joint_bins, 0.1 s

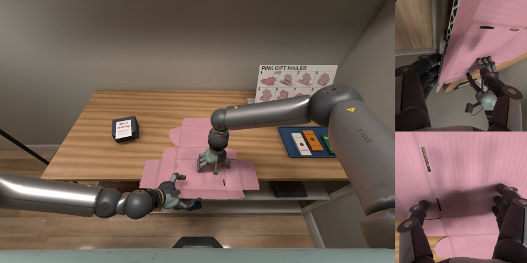R joints 84 18 -116 92 -62 -7 74, 484 -75 19, 0 1 -100, 1 100 1, 121, tips 0 -71 145, 23 68 146, 0 68 146, -23 68 147. L joints 57 53 -118 131 8 -44 -64, 363 51 55, 45 -52 -73, 89 23 38, 69, tips 0 45 145, 23 -42 146, 0 -42 146, -23 -48 147. Torso joints 798. Base. Camera 128 2 719, 63 0 -78, 0 -100 0

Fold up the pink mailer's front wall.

128 128 128 128 128 128 128 240 128 128 128 128 128 128 128 128 128 128 128 128 142 121 134 122 92 141 159 141 128 128 128 128 128 128 128 128 128 128 129 128 129 128 128 128
